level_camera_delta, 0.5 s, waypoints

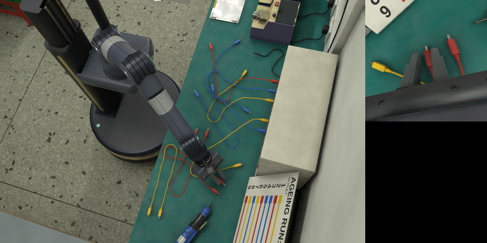R -18 1463 325, 44 80 -41, -68 0 -73, 19. Base. Camera 2248, -11 92 37, 99 11 0

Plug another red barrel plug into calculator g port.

R501521499500501500500 B500500500
